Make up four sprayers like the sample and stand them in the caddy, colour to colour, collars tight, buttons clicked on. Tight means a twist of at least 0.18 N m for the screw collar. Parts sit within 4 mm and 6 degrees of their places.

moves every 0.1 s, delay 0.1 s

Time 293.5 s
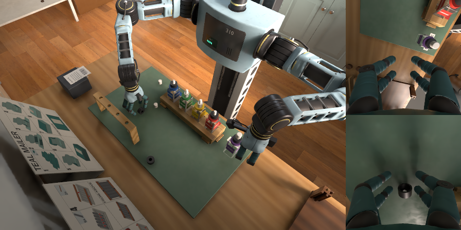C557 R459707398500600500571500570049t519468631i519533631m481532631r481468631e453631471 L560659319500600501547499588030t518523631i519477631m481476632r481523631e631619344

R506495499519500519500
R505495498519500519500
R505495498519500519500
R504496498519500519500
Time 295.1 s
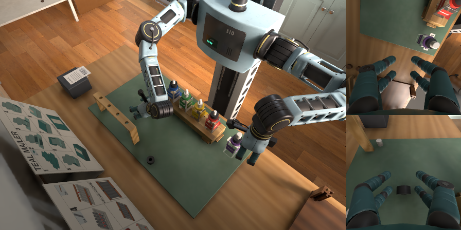C557 R462705397447565554571500570049t519468631i519533631m481533631r481467631e477635435 L560659319500600501547499588030t518523631i519477631m481476632r481523631e631618344

R503501499508500507500t500506500i500491499m500491499r500509499
R503501499508500507500t500501500i500498500m500498500r500502500
Rt500506500i500492499m500492499r500508499
Rt500500501i500501501m500501501r500498501
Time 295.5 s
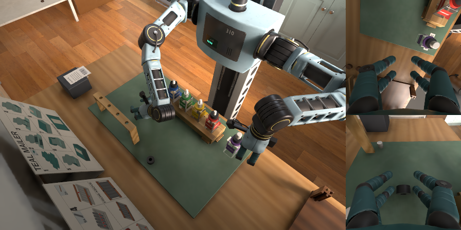C557 R462705396443558558571500570041t519471631i519528631m481528631r481472630e481638431 L560659318500600501547499588030t518523631i519477631m481476632r481523631e631619344

R500500502500499501500
Rt500498500m500503500
Ri500502500m500502500
hold
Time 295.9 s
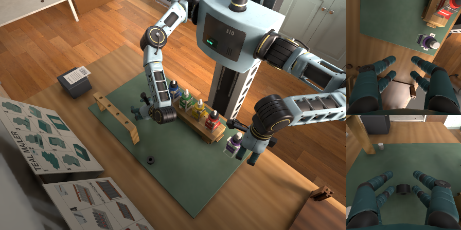C557 R462705396442557558571500570041t519471631i519528631m481528631r481471631e482638431 L560659319500600501547499588030t518523631i519477631m481476632r481523631e631618344

Rt500506500i500493500m500494500r500506500
Rt500502500i500497500m500497500r500503500
Rt500505499i500491498m500492498r500509498
Rt500505500i500495500m500495500r500506500
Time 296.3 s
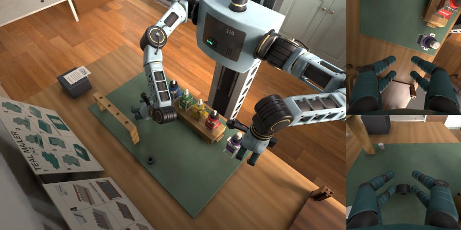C557 R462705396442557558571500571034t519475631i519524631m481525631r481475631e482638431 L560659318500600501547499588030t518523631i519477631m481476632r481523631e631618344

Ri500495500
Rt500504501i500497501m500502501r500499501
Rt500501500i500499500m500499500r500501500
Rt500503499i500494498m500493498r500508498
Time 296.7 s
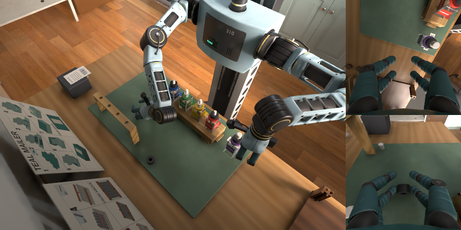C557 R462705396442557558571500571024t519480631i519519631m481523631r481477632e482638431 L560659318500600501547499588030t518523631i519477631m481476632r481523631e631618344

Rt500507497i500488496m500486496r500515495
Rt500509496i500486494m500483494r500518493
Rt500507497i500489496r500516494
Rt500503499i500495498
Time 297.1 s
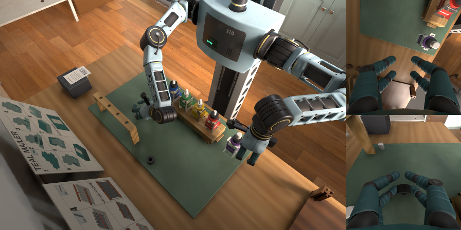C557 R462705396442557558571500571003t519488628i519507626m481521631r481480631e482638431 L560659318500600501547499588030t518523631i519477631m481476632r481523631e631618344

hold
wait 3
R500496502496500496500t500499501i500502501m500486496r500513496
R499493503492500492500t500497501i500504502m500488496r500512496
R497492504487500488500i500505502m500489497r500510497
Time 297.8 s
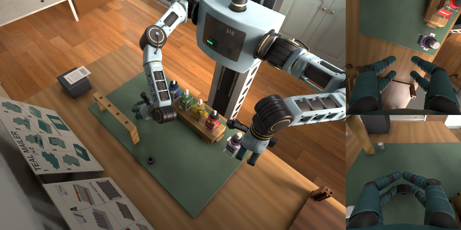C557 R463704396444561556571500571003t519488628i519507627m481521631r481480631e479636432 L560659318500600501547499588030t518523631i519477631m481476632r481523631e631618344

R496492505485500485500t500497501m500490497
R496494505483501483500i500503501m500491497r500509497e468478530
R497495505482501482500i500502501e468480534
R497497505481501481500i500502501m500491498r500508498e468487537
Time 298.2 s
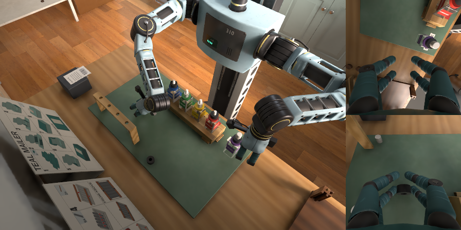C557 R461703397456578544571500571010t519485629i519511628m481522631r481480631e469629441 L560659318500600501547499588030t518523631i519477631m481476632r481523631e631618344

R497499505481500481500e469492541
R497500505481500481500t500499500m500492498
R496501505481500481500i500501500
R497503505481500482500
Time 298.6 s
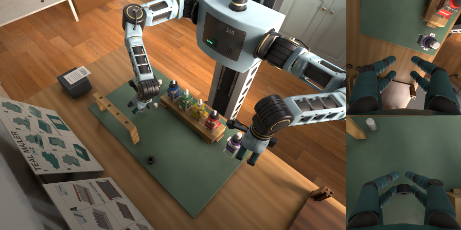C557 R461703398473593526571500571012t519484629i519512629m481522631r481479631e460627454 L560659318500600501547499588030t518523631i519477631m481476632r481523631e631618344

R497504505481500482500i500501500
R497506505481500482500
R497507504482500482500
R497508504483500483500
